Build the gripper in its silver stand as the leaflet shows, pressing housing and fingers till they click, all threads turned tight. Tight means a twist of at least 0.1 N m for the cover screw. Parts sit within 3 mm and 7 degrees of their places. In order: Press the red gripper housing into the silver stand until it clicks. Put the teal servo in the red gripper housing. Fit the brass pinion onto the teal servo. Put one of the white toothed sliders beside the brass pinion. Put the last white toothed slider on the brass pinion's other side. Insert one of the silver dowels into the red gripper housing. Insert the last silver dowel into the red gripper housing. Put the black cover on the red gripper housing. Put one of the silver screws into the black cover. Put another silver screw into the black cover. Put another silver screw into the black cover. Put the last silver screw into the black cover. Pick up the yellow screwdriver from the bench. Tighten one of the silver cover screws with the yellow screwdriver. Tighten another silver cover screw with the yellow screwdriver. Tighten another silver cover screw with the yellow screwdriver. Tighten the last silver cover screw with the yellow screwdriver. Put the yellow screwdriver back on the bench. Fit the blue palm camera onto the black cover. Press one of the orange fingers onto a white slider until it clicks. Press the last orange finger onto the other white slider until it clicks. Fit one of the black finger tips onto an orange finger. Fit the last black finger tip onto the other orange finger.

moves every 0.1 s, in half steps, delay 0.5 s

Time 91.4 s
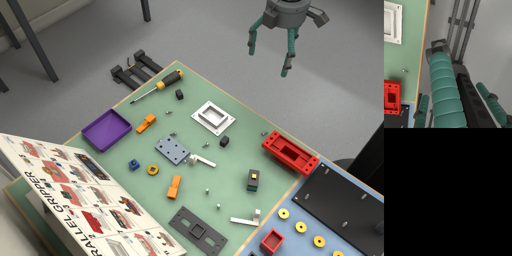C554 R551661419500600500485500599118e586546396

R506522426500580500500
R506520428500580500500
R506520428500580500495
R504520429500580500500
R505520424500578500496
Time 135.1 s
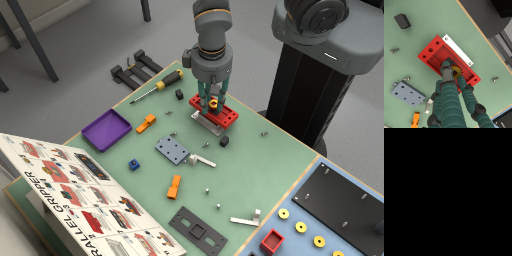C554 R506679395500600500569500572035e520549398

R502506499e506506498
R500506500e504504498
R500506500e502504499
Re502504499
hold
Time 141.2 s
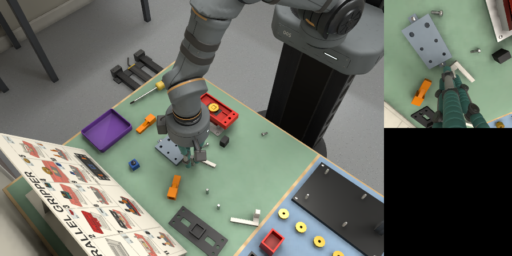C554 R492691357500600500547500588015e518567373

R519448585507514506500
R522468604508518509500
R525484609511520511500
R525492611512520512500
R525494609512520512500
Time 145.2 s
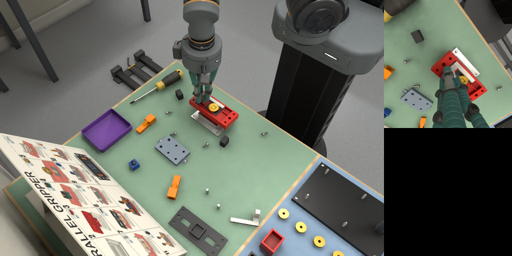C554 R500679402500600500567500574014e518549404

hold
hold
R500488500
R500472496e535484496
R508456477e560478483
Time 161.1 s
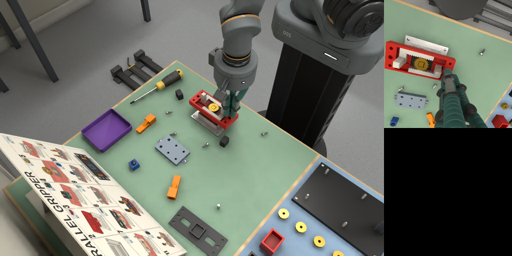C554 R519677387500600500595500531006e541549392

R500506500
R500506500
hold
hold
hold
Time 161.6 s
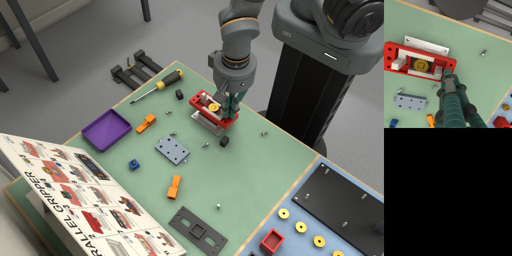C554 R519679387500600500595500531006e540550392

R498506501
R498510501
R498512501
R498508501
R498504501
hold
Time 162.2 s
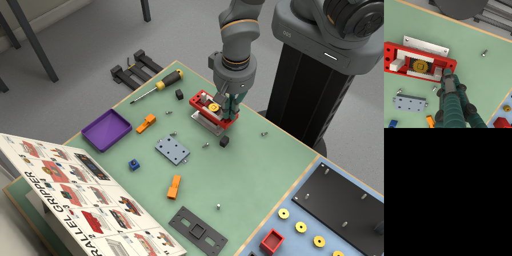C554 R519680387500600500595500531006e539551392

hold
hold
R498500501500500500510
hold
hold
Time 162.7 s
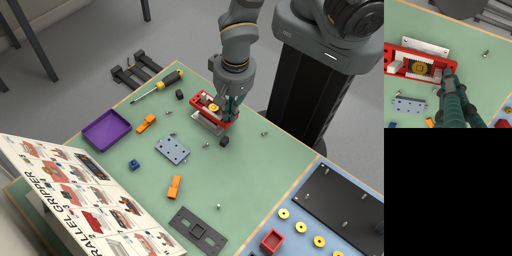C554 R519682387500600500595500531006e537552391

hold
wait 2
R502484499
R500470489500498500500
R494470455500494500500
R487484419500490500500
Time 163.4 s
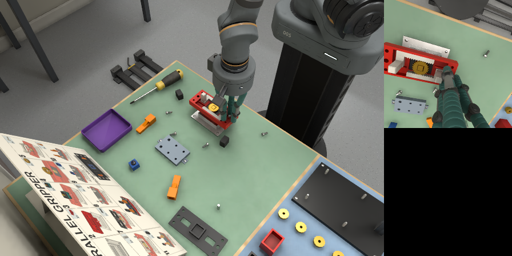C554 R519682387500600500595500531016e537552391

R484500396500480500500
R484512390500470500503
R482516390498466501500
R482518390497466499500
R482520390497466499500
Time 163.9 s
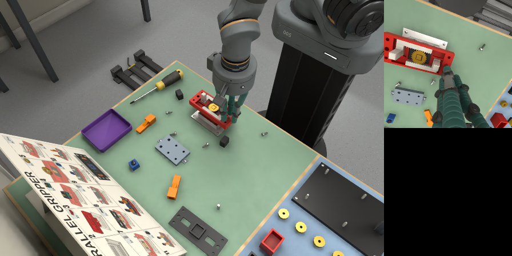C554 R518677381500600500594500533016e541549390

R484520390496466502500
R483518392496470502500
R484516400496476500500
R487512423497484499500
R492508449
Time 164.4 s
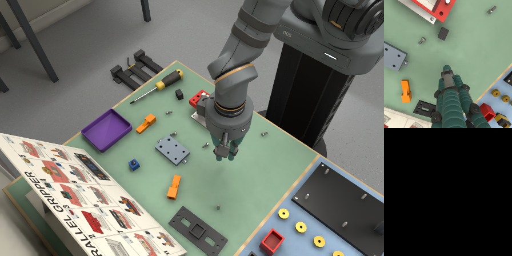C554 R514680352500600501582499558019e540556373

R494504475496498502500
hold
hold
hold
R500512500
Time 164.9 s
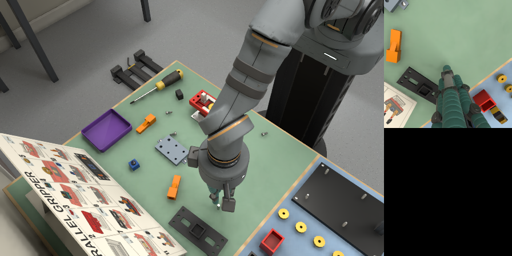C554 R510684327500600502567499574019e538567358

R499526503
R499536503
R499538503
R500530500
R500516500
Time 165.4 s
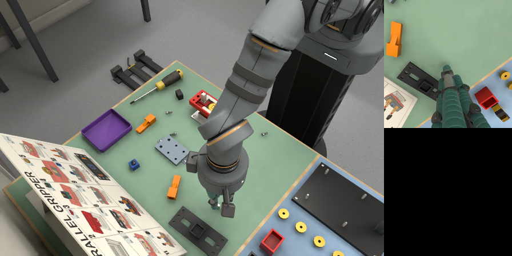C554 R510684325500600500567500574019e538569356

R500506500
hold
hold
R500500500500500500480
hold
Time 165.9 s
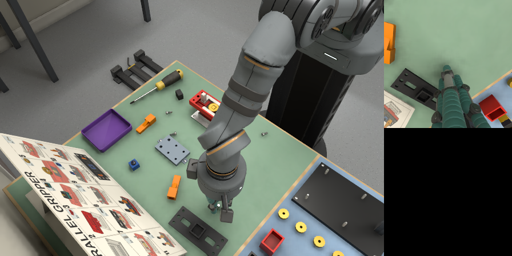C554 R510693326500600500567500574019e535574354

hold
hold
hold
hold
hold
hold
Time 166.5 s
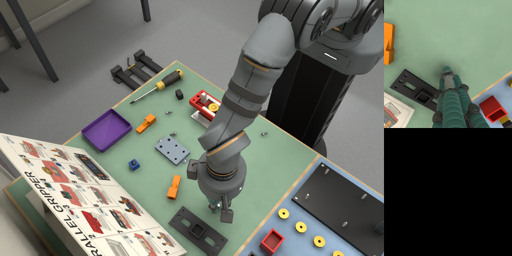C554 R510693326500600500567500574012e535575354

hold
hold
R499486503
R498472512
R494464542500498500500
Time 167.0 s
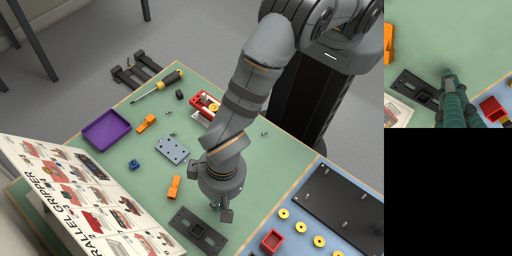C554 R510693326500600500567500574006e535575354

R490464574500492500500
R484466596500486500500
R484468605502480499500e494460563
R483470607504478498500e492462564
R485472608504476498500
R483472609502474499500
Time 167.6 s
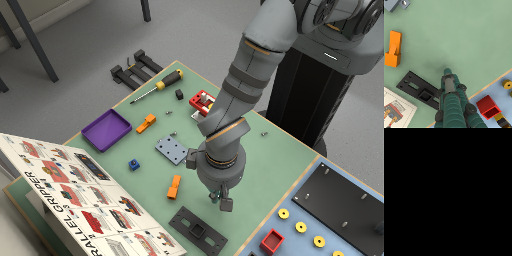C554 R509687332499600499566501575006e536570357

R482472610502474499500
R483472609504474498500
R483472607504474498500
R483472607502476499500
R482474610502478499500
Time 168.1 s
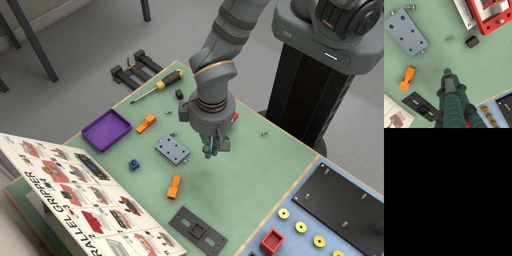C554 R505679359500600499550501586006e534558375

R482482610502482499500
R483494603502486499500
R488518575
R494540542
R495538515
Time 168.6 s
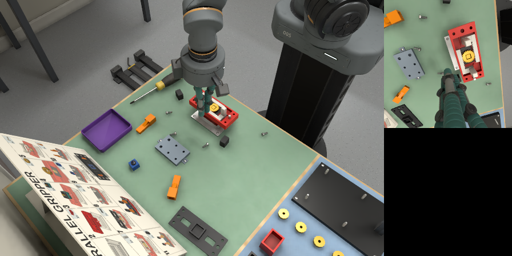C554 R500671388499600499529501596006e531549393

R497524503503500501500
R500510500
hold
hold
hold
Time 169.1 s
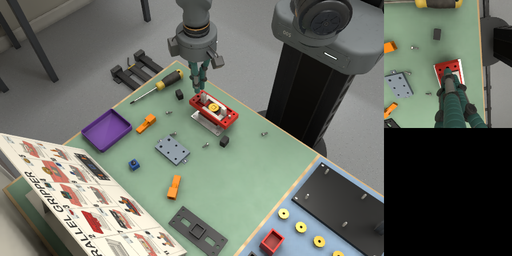C554 R497675407501600499521501598006e524548406

R502504499
R502506499
R502508499
R500508500
R500508500
R500506500
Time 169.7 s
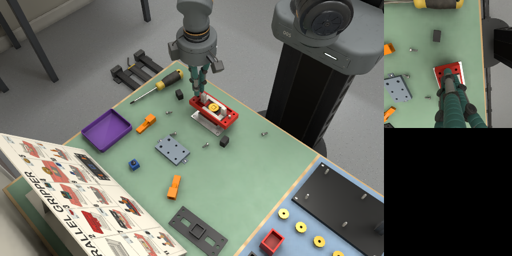C554 R497677407500600500521500598006e522550406

R500504500
R500504500
hold
R500502500
hold
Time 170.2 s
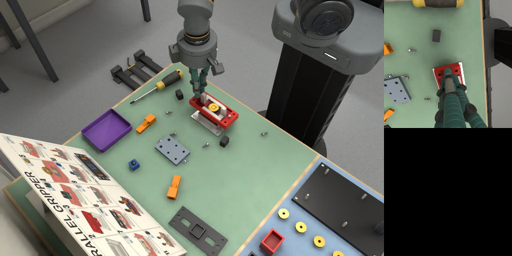C554 R497679407500600500521500598006e520551406

hold
R500506500
R501510502
R503512501
R502508499
R502504499
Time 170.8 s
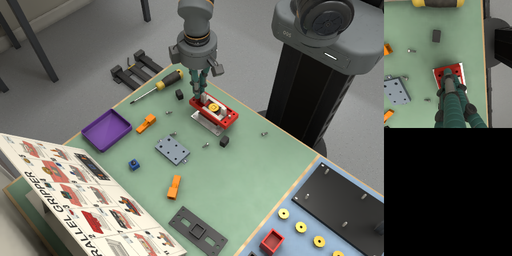C554 R497680407500600500521500598006e520552406

hold
hold
hold
R500500500500500500510
hold
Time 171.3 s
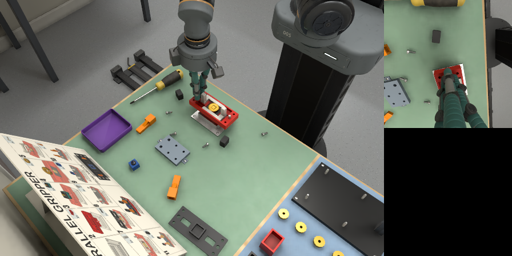C554 R497682407500600500521500598006e518553406

R500500500
hold
hold
hold
R500488500
R499470498
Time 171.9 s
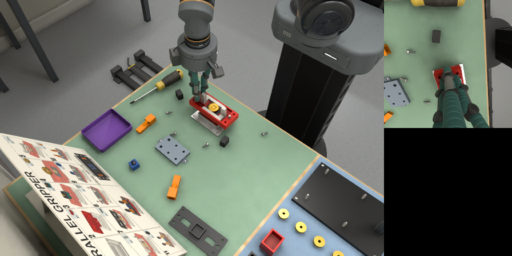C554 R497682407500600500521500598016e518553406

R501446487
R500434470500498500509
R499452435499496498500
R496482404499492498519
R496508389501484497500
R498520388500480500517
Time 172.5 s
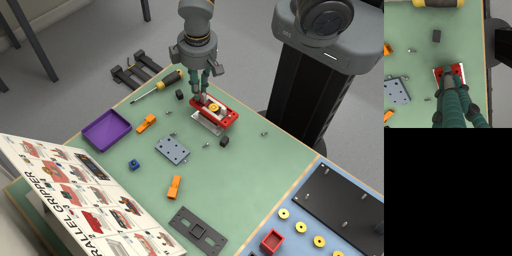C554 R497679407500600500521500598016e521551406

R499524390498476501500
R497524390498476501518
R496526389498476501500
R496526389498474501516
R498524388496474502500
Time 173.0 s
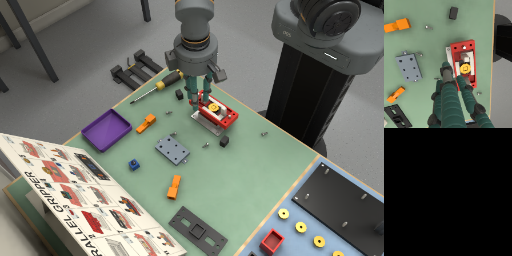C554 R496670389500600501514499599036e529548395

R498524388496476500517
R496526389497476499500
R494526389498474501516
R496526389496476502500
R497524390496478502516
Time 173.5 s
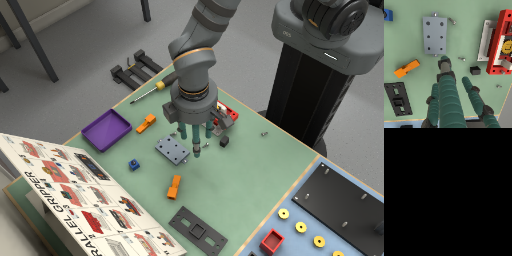C554 R496676360500600502492498600061e527556377

R496522398496482502500
R495522406496488500508
R497516432
R497510458498498501500
R496504480
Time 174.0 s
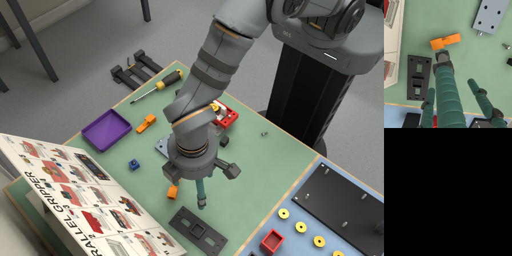C554 R496683330500600501470499596088e526569360

hold
hold
hold
R500512500
R500526500
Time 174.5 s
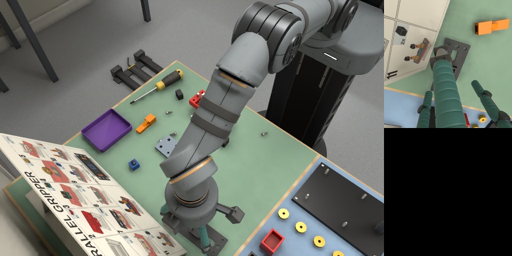C554 R495687309500600501462499592100e525584349

R500538500
R500538500
R500528500498500501500
R500516500
R500506500
